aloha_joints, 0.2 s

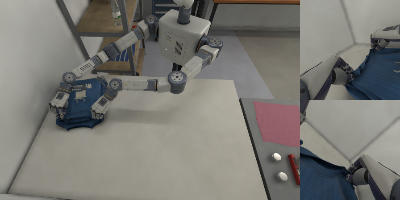R joints 77 21 -46 22 100 -33 -64, 883 -291 876, 56 13 -82, 71 42 56, 0, tips 14 39 125, 21 52 126, 1 50 125, -12 47 122, -28 50 110. L joints 87 -5 -91 53 34 -53 91, 761 -144 875, 37 -29 -88, -93 -15 -34, 0, tips 15 -40 125, 22 -52 126, 2 -53 126, -13 -47 121, -27 -49 109. Torso joints 541. Base. Camera 891 364 1641, -43 -33 -84, -58 81 -2
[1.515, -0.094, -1.593, 0.921, 0.593, -0.931, 1.589, 0.00, 0.015, -0.040, 0.125, 0.022, -0.052, 0.126, 0.002, -0.053, 0.126, -0.013, -0.047, 0.121, -0.027, -0.049, 0.109, 1.338, 0.367, -0.800, 0.388, 1.750, -0.580, -1.115, 0.00, 0.014, 0.039, 0.125, 0.021, 0.052, 0.126, 0.001, 0.050, 0.125, -0.012, 0.047, 0.122, -0.028, 0.050, 0.110, 0.541, 0.000, 0.000, 0.000]

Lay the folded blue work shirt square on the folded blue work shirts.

[1.515, -0.094, -1.594, 0.920, 0.593, -0.931, 1.588, 0.00, 0.020, -0.080, 0.102, 0.019, -0.029, 0.115, 0.005, -0.041, 0.119, -0.013, -0.048, 0.122, -0.028, -0.049, 0.109, 1.336, 0.367, -0.796, 0.389, 1.753, -0.578, -1.120, 0.00, 0.020, 0.080, 0.102, 0.018, 0.027, 0.114, 0.005, 0.040, 0.120, -0.012, 0.047, 0.122, -0.028, 0.050, 0.110, 0.541, 0.000, 0.000, 0.000]
